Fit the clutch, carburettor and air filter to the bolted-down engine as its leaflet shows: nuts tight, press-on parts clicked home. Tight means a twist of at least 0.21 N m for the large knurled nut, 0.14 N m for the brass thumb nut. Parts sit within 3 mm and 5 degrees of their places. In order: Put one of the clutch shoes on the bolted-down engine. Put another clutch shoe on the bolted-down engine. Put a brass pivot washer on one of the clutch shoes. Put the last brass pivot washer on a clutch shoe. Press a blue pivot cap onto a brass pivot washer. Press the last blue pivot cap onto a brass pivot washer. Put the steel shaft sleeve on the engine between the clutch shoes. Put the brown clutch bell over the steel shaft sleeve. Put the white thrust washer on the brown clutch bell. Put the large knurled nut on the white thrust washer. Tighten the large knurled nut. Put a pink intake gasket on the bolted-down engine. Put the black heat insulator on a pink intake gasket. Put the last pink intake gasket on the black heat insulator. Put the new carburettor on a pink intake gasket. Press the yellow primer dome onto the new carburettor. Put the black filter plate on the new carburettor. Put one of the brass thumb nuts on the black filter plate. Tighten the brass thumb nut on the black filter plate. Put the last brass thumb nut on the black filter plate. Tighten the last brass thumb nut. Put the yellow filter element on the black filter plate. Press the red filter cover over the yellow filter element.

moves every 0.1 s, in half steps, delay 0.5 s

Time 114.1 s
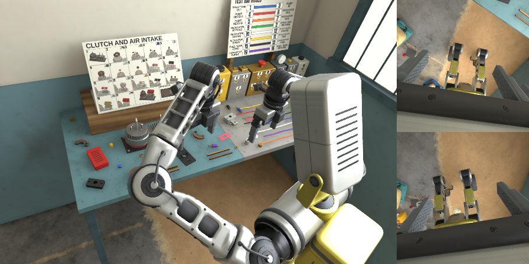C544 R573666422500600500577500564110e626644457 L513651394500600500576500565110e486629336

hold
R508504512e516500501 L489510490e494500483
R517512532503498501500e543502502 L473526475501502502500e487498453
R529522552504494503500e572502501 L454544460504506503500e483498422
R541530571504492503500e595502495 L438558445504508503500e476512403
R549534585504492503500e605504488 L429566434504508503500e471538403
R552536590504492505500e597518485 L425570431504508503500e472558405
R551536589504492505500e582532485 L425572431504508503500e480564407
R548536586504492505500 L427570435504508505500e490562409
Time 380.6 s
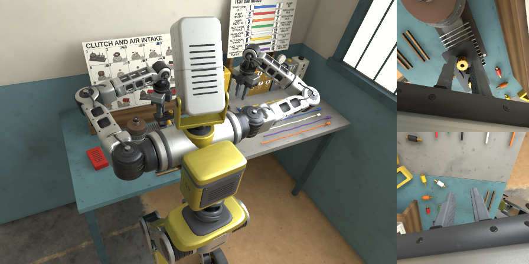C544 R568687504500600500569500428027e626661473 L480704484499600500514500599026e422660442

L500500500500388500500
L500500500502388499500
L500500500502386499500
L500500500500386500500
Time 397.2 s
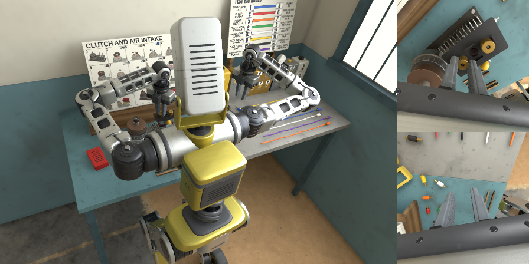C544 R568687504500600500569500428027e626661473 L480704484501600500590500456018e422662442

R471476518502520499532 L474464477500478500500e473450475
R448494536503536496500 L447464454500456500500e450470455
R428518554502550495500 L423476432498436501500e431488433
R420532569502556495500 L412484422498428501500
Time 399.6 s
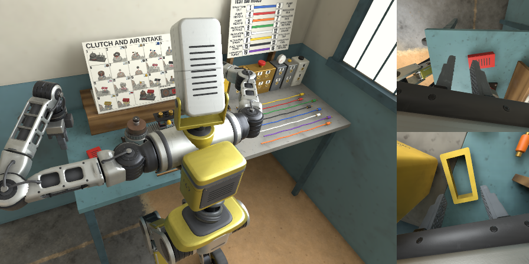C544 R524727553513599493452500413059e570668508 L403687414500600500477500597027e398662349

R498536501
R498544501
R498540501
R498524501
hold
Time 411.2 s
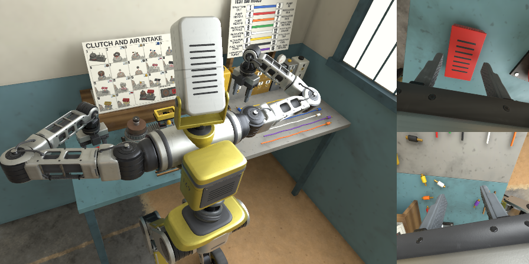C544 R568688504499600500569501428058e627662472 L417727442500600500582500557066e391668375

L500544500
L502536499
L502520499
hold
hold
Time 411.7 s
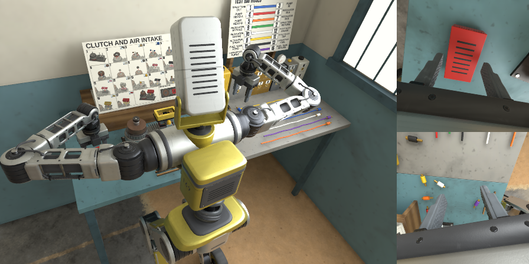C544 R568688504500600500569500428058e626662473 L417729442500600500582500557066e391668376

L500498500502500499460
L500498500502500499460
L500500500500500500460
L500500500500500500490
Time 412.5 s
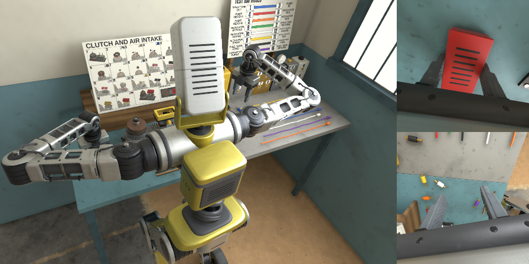C544 R568688504500600500569500428058e626662473 L418737442500600500582500557056e391671376

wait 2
L501474502
L501444502
L500416500
L499398498
L500386500500498500500
L510388506500494500500
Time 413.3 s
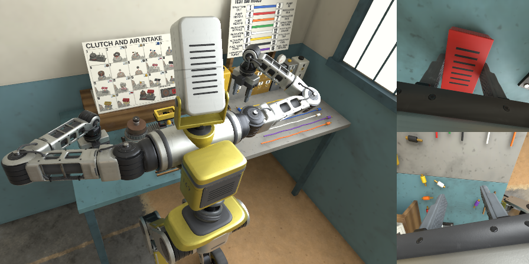C544 R568688504500600500569500428058e626662473 L418737442500600500582500557056e391671376

L538408524498478501500e498466552
L567434543498460501500e501468586
L587464558500450500500e511472608
L598486562499444498500
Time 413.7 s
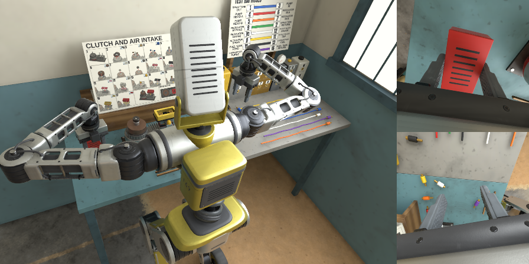C544 R568688504500600500569500428058e626662473 L418720442500600501582500557056e391666375

L602492565499440498500
L600492565502440499500
L599494564502440499500
L602494565502440499500e561476600
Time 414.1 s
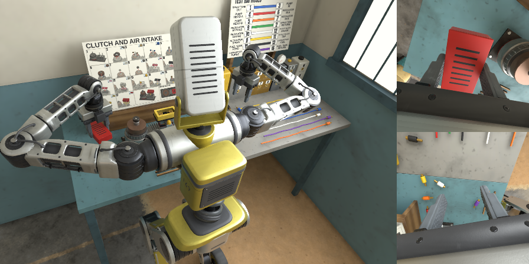C544 R568688504500600500569500428058e626661472 L425699447499600500571500570056e391659386

L602492565502442499500e572472594
L599492564502442499500e575476584
L596494563502442499500
L591498561502444499500
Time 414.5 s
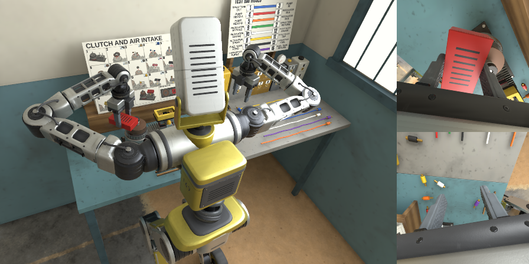C544 R568688504500600500569500428058e626662473 L447697461500600499535501594056e397655411

L571510546502458499500
L545522529502474499500
L520518515502486499500
hold
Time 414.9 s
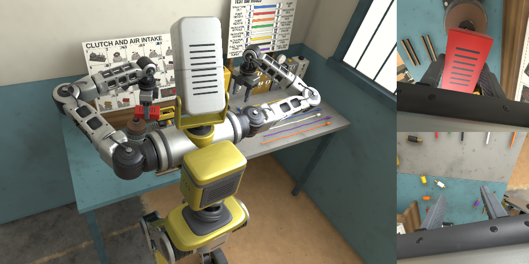C544 R568688504500600500569500428058e626662473 L469695475500600500491500600056e412649432

hold
hold
hold
hold
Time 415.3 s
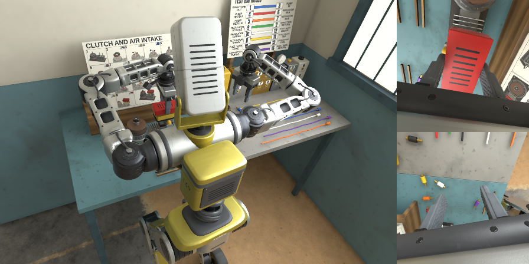C544 R568688504500600500569500428058e626662473 L485697485500600500461500592056e427648443

L498504501
L496508502
L496510502
L498510501
L500510500
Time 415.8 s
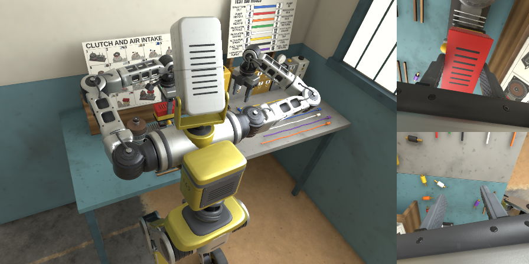C544 R568688504500600500569500428058e626662473 L486698486500600500459500591056e427648444

L499512498
L499516498
L500514500499500503500
L501508502
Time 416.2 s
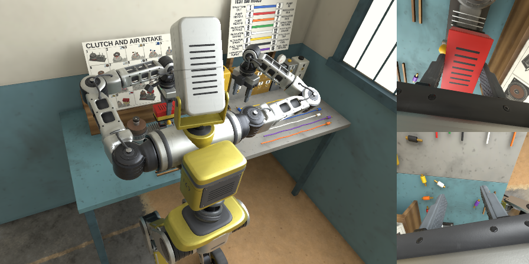C544 R568688504500600500569500428058e626662473 L485700486500600500459500591056e427649444

L500508500
L500510500
L500510500
L500510500
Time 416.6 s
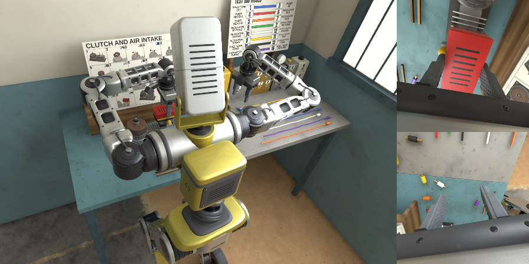C544 R568688504500600500569500428058e626662473 L485702486500600500459500591056e426650444

L500510500
L500510500
L499514498
hold
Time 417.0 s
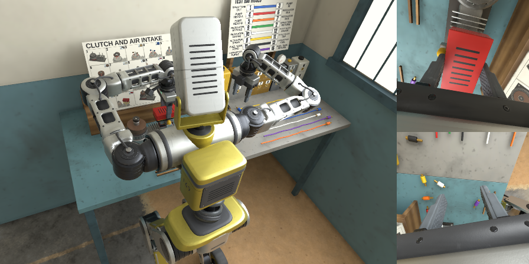C544 R568688504500600500569500428058e626662473 L485704486499600500458500591056e427651444

hold
L499508498
L499504498
L499500498
L499496498
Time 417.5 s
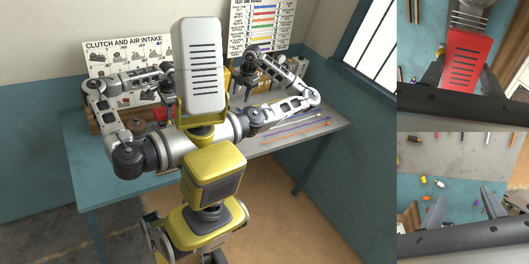C544 R568688504500600500569501428058e626662473 L485705486499600500458500591056e427652444

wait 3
L500500500
hold
R500500500
hold
L500500500500500500514
L500500500500500500509
hold
hold
L499488498
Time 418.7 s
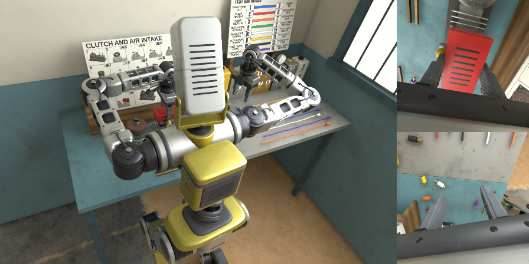C544 R568688504500600500569501428058e626662473 L485705486499600500459500591056e427652444

L496462497500504500500
L486442489500516500500
L467438472500538500500
L449446458500558500500
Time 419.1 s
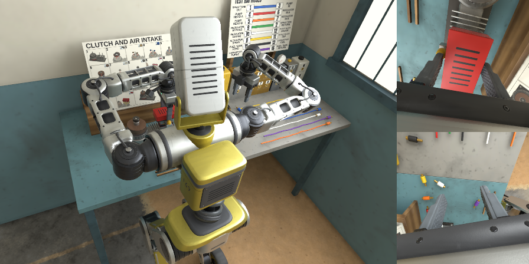C544 R568688504500600500569500428058e626662473 L485705486499600500459500591065e427652444

L441462451500570500500
L438476450497576499500
L437482448498576501500e446500446
L437482448498576501500e448486438
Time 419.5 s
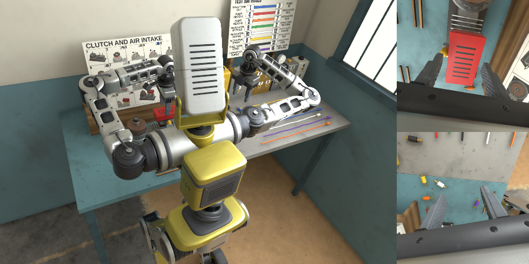C544 R568688504500600500569500428058e626662473 L483696484499600500467500594065e426649443

L437478448498576501500e452492436
L437478448498574501500e454492431
L440480449498574501500e457492428
L445482453498568501500e466494434
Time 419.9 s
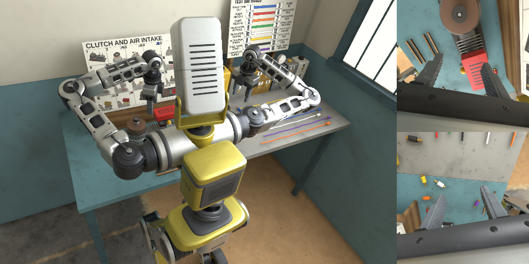C544 R568688504500600500569501428058e626662473 L472689475500600501513499599065e414647433

L456486463498554501500e476492445
L470490474498536501500e486492460
L486496489500518500500
hold
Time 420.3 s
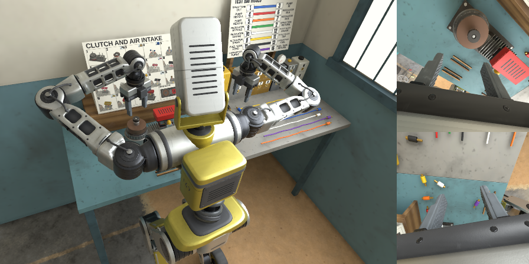C544 R568688504500600500569500428058e626662473 L458684463500600501565500576065e403645419

hold
hold
hold
hold
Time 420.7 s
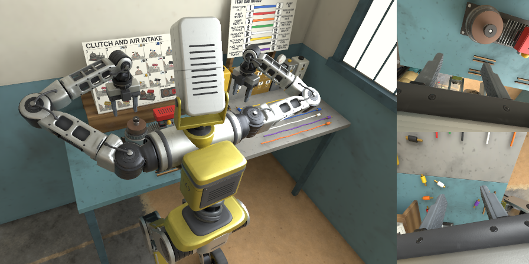C544 R568688504500600500569500428058e626662473 L448681455500600500590500543065e398644407

hold
hold
hold
hold
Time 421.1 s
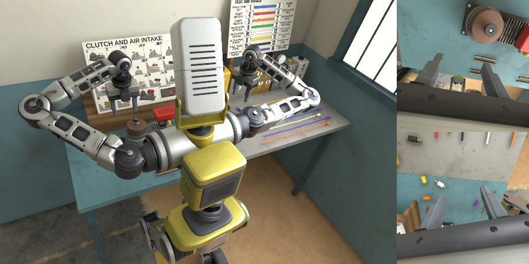C544 R568688504500600500569500428058e626662473 L448681455500600500591500542065e397644406

hold
hold
hold
hold
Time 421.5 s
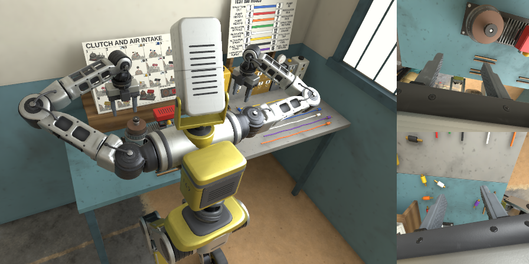C544 R568688504500600500569500428058e626662473 L448681455500600500591500542065e397644406

done
